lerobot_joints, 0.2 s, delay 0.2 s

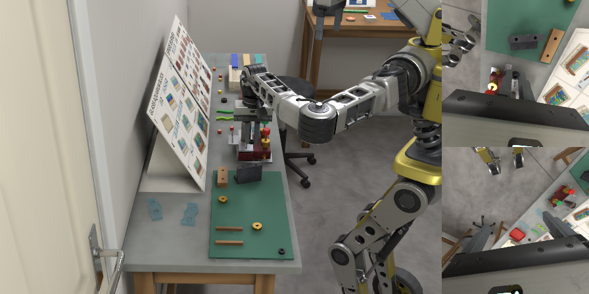R joints 132 7 -92 84 -49 97 -101, 339 36 363, 0 0 -100, 0 100 0, 110. L joints 75 83 -73 111 89 -92 -24, 369 398 114, 0 0 -100, 79 62 0, 14. Torso joints 418. Camera -366 1484 889, 53 -67 -52, -78 -62 1
{"right_j1.pos": 132.1, "right_j2.pos": 7.3, "right_j3.pos": -91.5, "right_j4.pos": 84.3, "right_j5.pos": -48.7, "right_j6.pos": 97.4, "right_j7.pos": -100.7, "right_grip.pos": 100, "left_j1.pos": 74.5, "left_j2.pos": 82.8, "left_j3.pos": -73.1, "left_j4.pos": 111.2, "left_j5.pos": 88.7, "left_j6.pos": -92.3, "left_j7.pos": -23.9, "left_grip.pos": 13, "t1.pos": 418.1}

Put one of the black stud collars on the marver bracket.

{"right_j1.pos": 132.1, "right_j2.pos": 7.2, "right_j3.pos": -91.5, "right_j4.pos": 84.3, "right_j5.pos": -48.7, "right_j6.pos": 97.4, "right_j7.pos": -100.6, "right_grip.pos": 100, "left_j1.pos": 74.8, "left_j2.pos": 72.0, "left_j3.pos": -72.6, "left_j4.pos": 105.3, "left_j5.pos": 86.1, "left_j6.pos": -94.0, "left_j7.pos": -19.5, "left_grip.pos": 0, "t1.pos": 418.1}
